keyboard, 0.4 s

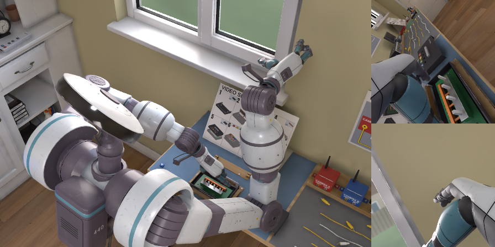R 313 815 1141, 4 26 96, 91 -41 7, 119, tips 21 -14 152, 30 130 154, 6 130 155. L 113 1470 1121, 19 95 25, -81 1 59, 81, tips 21 11 153, 21 -127 153, 9 -54 93. Base. Camera 1549, -1 71 71, 100 1 0

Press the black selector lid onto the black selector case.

R> a7 f15 w12 k3 l5
